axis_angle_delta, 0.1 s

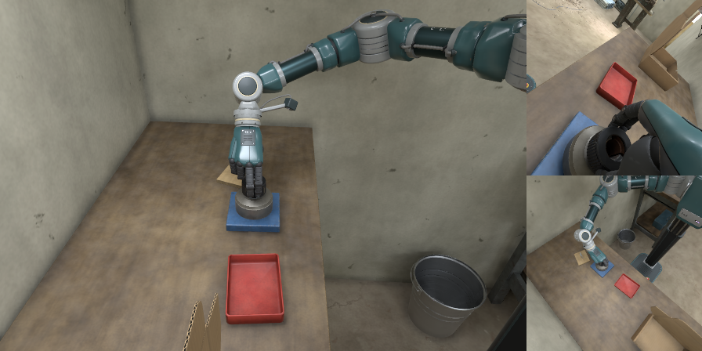R 551 -257 951, 0 0 -100, -3 100 0, 52, tips 15 14 125, 24 80 125, 7 81 125, -10 43 56, -22 42 51. Base. Camera 521 442 1486, 1 -81 -59, -100 -2 1

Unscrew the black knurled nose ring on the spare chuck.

position: 0.0 0.1 0.0; rotation: 0.01 0.02 1.00 28.8; gripper: 3.7; thumb: 0.0 2.0 -0.3; index: -0.1 -1.1 -0.1; middle: 0.0 -1.3 -0.3; ring: 0.0 0.0 0.0; little: 0.1 -0.1 0.0
base: 0.0 0.0 0.0
